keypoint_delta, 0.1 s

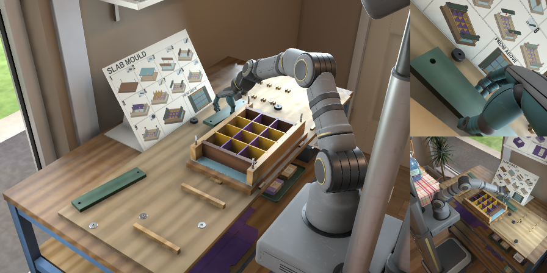R 64 826 1373, 0 100 0, -78 0 62, 44, tips 13 10 104, 18 66 105, 3 67 105. Base. Camera 879, 0 56 83, 100 1 0

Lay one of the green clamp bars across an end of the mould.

R500449500489501509512501491t500511498i500494499m500495499
